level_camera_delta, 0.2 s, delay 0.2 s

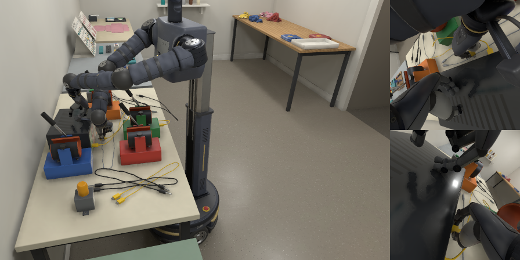R -468 870 1320, -8 100 4, -6 -5 100, 10, tips 6 36 123, 24 59 125, 8 64 126, -10 43 56, -22 42 51. L -600 754 1345, -58 82 0, -67 -47 -57, 29, tips 15 -25 124, 24 -70 126, 6 -68 125, -10 -40 66, -22 -39 60. Base. Camera 1711, 2 52 85, 100 -4 0

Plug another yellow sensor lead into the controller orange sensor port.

R503500501500500500490t511529487i497487494m498484492r500500500l501500501 L500501500500500500501t500500500i501499501m500499501r500500500l500500500 B500500500
